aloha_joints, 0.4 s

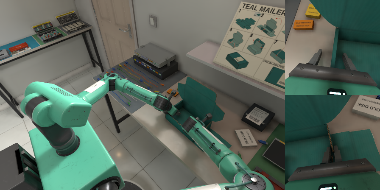R joints 93 31 -111 105 50 -65 87, 664 -116 19, 58 0 -81, 1 -100 1, 13. L joints 74 32 -87 106 38 -84 74, 656 113 24, 60 9 -79, 0 -99 -11, 70. Torso joints 591. Base. Camera 116 -423 895, 37 62 -69, 80 -59 -10
[1.287, 0.555, -1.511, 1.843, 0.665, -1.467, 1.285, 0.64, 1.629, 0.549, -1.940, 1.825, 0.868, -1.127, 1.526, 0.11, 0.591, 0.000, 0.000, 0.000]

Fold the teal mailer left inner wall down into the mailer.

[1.321, 0.584, -1.444, 1.881, 0.797, -1.461, 1.306, 0.64, 1.752, 0.584, -1.876, 1.857, 1.157, -1.208, 1.373, 0.11, 0.590, 0.000, 0.000, -0.001]
